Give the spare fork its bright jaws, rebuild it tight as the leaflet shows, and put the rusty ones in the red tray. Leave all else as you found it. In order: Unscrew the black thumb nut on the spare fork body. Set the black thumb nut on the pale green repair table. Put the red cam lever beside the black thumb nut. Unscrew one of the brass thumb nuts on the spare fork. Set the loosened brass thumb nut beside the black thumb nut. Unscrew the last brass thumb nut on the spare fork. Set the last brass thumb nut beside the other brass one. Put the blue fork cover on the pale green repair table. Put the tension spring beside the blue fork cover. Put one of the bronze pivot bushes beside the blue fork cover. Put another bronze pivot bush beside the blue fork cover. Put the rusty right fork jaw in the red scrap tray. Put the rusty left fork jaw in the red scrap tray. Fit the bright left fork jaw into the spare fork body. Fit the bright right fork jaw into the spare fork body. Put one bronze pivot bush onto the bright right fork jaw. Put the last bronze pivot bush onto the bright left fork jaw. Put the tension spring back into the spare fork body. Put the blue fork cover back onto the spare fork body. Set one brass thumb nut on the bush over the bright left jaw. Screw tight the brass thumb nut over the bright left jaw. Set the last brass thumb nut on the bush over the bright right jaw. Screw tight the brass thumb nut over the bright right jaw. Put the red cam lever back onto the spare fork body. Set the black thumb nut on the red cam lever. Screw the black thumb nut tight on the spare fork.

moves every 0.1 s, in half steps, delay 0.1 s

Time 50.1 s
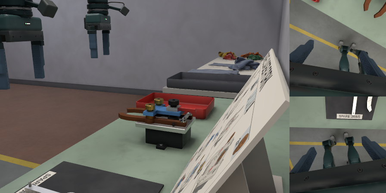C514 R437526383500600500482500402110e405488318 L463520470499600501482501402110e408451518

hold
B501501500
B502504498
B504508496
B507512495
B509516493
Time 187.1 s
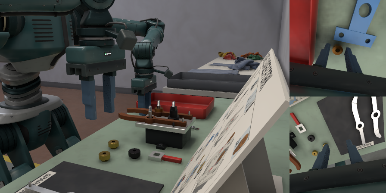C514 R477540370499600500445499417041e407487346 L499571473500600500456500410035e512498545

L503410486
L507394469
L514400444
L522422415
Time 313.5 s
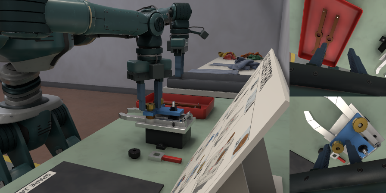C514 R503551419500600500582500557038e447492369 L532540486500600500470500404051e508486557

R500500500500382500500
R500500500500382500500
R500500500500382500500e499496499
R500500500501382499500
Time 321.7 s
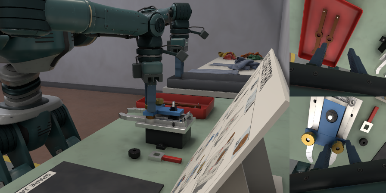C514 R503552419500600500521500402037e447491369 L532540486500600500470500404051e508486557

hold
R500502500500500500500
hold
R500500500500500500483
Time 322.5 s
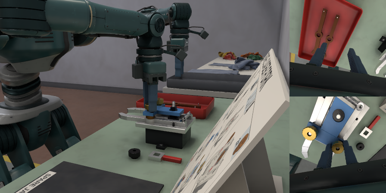C514 R503552419500600500532500405027e447491369 L532540486500600500470500404051e508486557

R500500500500548500500
R500500500500592500490
R500500500500612500500
R500500500499616501500
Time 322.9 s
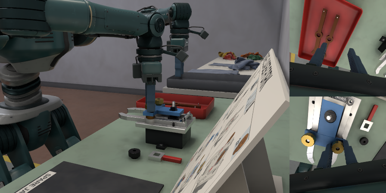C514 R503552419500600500497500400027e447492369 L532540486500600500470500404051e508486557

R500500500499616501500
R500500500499616501500
R500500500499616501500
R500500500499616501500
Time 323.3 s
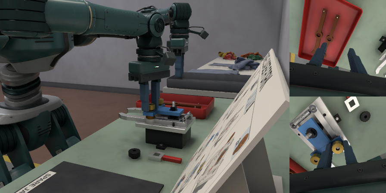C514 R503552419500600500422500438027e447492369 L532540486500600500470500404051e508486557

R500500500499616501500
R500500500500616503500
R500500500501616501500e499496499
R500500500500616500500
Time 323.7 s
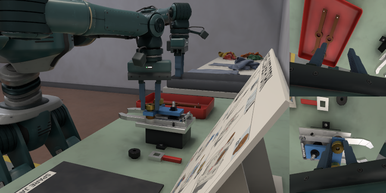C514 R503552419500600500402500520027e447492369 L532540486500600500470500404051e508486557

R500500500499616501500
R500500500500616503500
R500500500500616503500
R500500500500616500500
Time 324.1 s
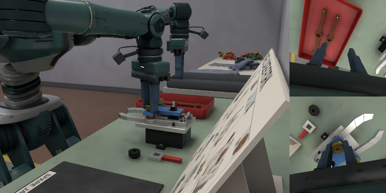C514 R503552419500600500453500588027e447492369 L532540486500600500470500404051e508486557

R500500500500616500500
R500500500500614500500
R500500500499614501500
R500500500499616501500
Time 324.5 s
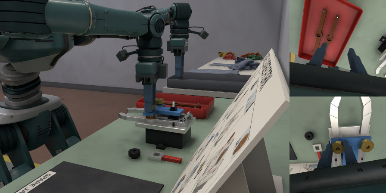C514 R503552419500600500537500593027e447493369 L532540486500600500470500404051e508486557

R500500500499616501500e500494500
R500500500499608501500
R500500500499570501500
R500500500500528500500
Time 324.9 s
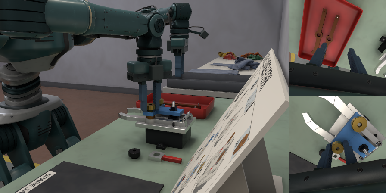C514 R503552419500600500594500535028e447492369 L532540486500600500470500404051e508486557

hold
hold
R500500500500536500500
R500500500500572500500
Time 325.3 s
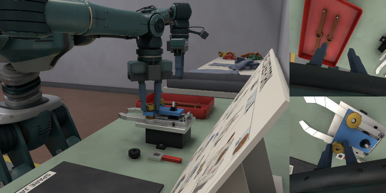C514 R503552419500600500597500524027e447492369 L532540486500600500470500404051e508486557

R500500500500584500500
R499500499500582503500
R499500499500554503500
R500500500500520500500
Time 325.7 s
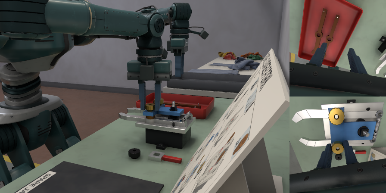C514 R503552419500600500595500469028e447492369 L532540486500600500470500404051e508486557

hold
hold
R500500500500500500518
hold
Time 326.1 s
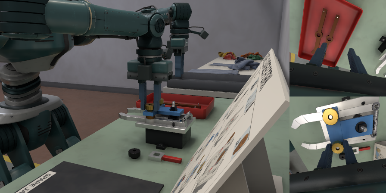C514 R503552419500600500592500461027e447493369 L532540486500600500470500404051e508486557

hold
hold
R500486500
R500460500
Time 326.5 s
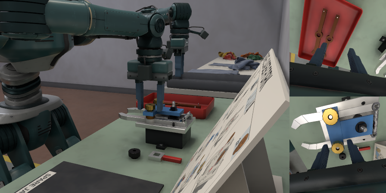C514 R503552419500600500592500461045e447493369 L532540486500600500470500404051e508486557

R500452497500484500500
R500462494500458500500
R503476486500430500500
R502482476500408500500
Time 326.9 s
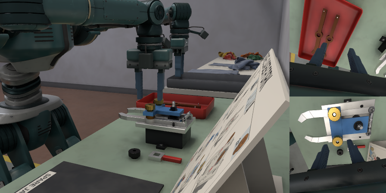C514 R503544419500600500597500474045e447489369 L532540486500600500470500404051e508486557

R503488468500394500500
R504492463501390499500
R506494459501388499500
R505498455500388500500
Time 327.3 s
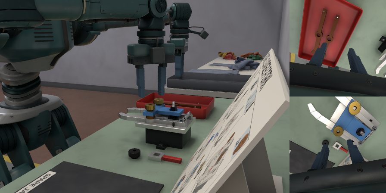C514 R504541412500600500588500548045e444488366 L532540486500600500470500404051e508486557

R505506455500390500500
R506516456500390500500e486502488
R505526461501388499500
R504532469501388499500
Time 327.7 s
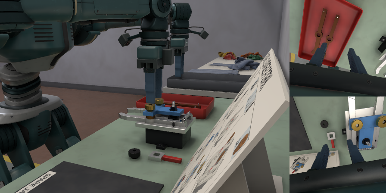C514 R505542402499600500524500597045e441489363 L532540486500600500470500404051e508486557

R502540476500390497500
R502544482500390497500
R502544487500388500500
R502542490500388500500
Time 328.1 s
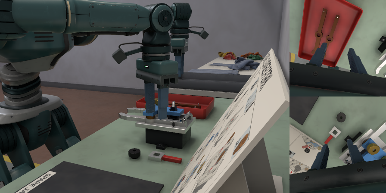C514 R506550397500600501444500583045e439493362 L532540486500600500470500404051e508486557

R500538494501388499500
R499534496501390499500
R500532497500390497500
R501530499500390497500e501504501
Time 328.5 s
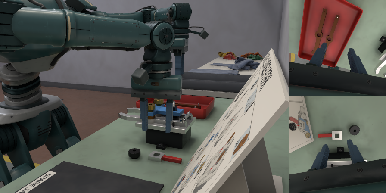C514 R506559395500600501401499513045e439497362 L532540486500600500470500404051e508486557

R501526499500390500500
R501520499500388500500
R499518501500398500500
R500514500501418499500
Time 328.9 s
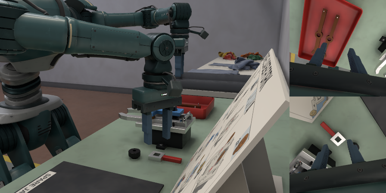C514 R506565395500600500424500435045e440498362 L532540486500600500470500404051e508486557

R500510500501444499500
R500506500500474500500
R500502500
hold
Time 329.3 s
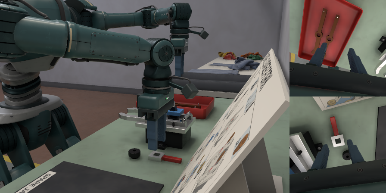C514 R506567395500600501459500409045e439499363 L532540486500600500470500404051e508486557

hold
R499508499500502500500
R497516500
R497526500
R500532500
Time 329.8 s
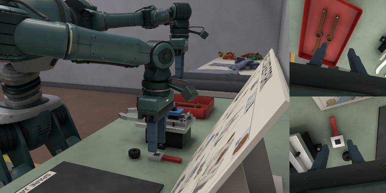C514 R506569395500600500458500409045e439500363 L532540486500600500470500404051e508486557

R500528500
R500520500
R500510500
hold
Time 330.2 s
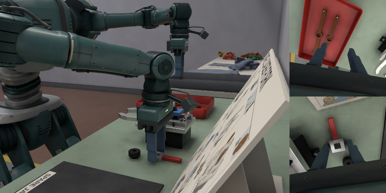C514 R506575395500600500458500409045e440503363 L532540486500600500470500404051e508486557

hold
R500500500499500499479
hold
hold
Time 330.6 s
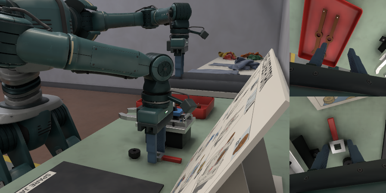C514 R506575395500600500458500409045e440503363 L532540486500600500470500404051e508486557

hold
hold
hold
hold
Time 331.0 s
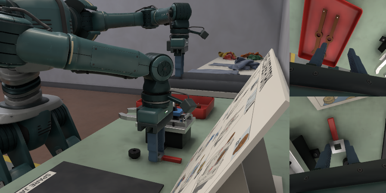C514 R506575395500600500458500409032e440503363 L532540486500600500470500404051e508486557

hold
R500496500
R500472500500500500490
R500444500
R501426501
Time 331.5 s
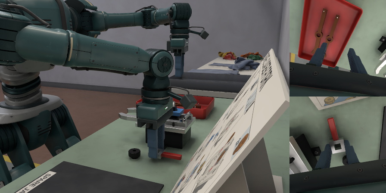C514 R506571395501600500458500409031e439502363 L532540486500600500470500404051e508486557

R503416506
R508402514
R516392529
R530410556
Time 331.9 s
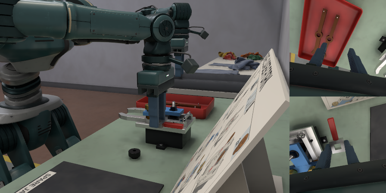C514 R507551397501600500458500409031e440493362 L532540486500600500470500404051e508486557

R543438580499502501500
R546472588
R543500583
R531522558
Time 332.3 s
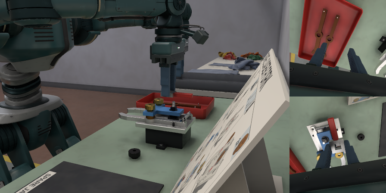C514 R516540414500600499457499410031e450487373 L532540486500600500470500404051e508486557

R518528535
R509520516
hold
hold
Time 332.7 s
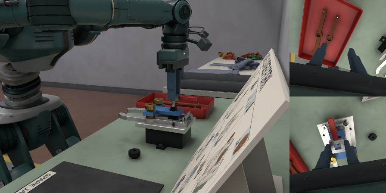C514 R519545421500600500457500410031e456489381 L532540486500600500470500404051e508486557

hold
R499502499500502500500
R499508499
R499520499
R499526499
